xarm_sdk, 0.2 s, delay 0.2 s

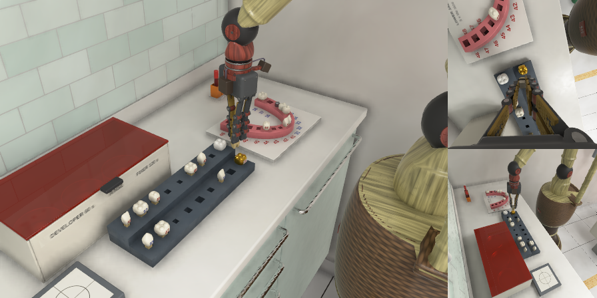R 502 67 129, 1 1 -100, -95 32 -1, 15. Camera 30 828 710, 45 -68 -58, -83 -56 0
arm.set_servo_cartesian([502.4, 67.4, 129.3, -179.4, 0.6, -108.9])
arm.set_gripper_position(98)

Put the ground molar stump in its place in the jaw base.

arm.set_servo_cartesian([537.5, -32.7, 137.7, -179.9, 0.5, -146.7])
arm.set_gripper_position(0)
